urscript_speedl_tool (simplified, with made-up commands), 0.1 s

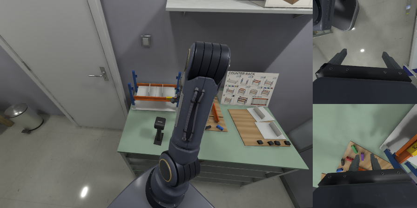R 184 614 501, 13 99 5, -53 3 85, 33. L -396 490 -307, 0 100 0, -43 0 -91, 110. Base. Head -45 48. Camera 743, 0 75 67, 100 0 0

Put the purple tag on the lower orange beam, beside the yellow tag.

right: speedl(in_tool([-0.180, -0.054, 0.133, -0.02, 0.32, 0.21]), a=5)
right: rq_move(179)
left: speedl(in_tool([0.000, 0.000, 0.000, 0.00, 0.00, 0.00]), a=5)
left: rq_move(0)
set_base([0.000, 0.000, 0.00])
set_head([0.00, 0.00])
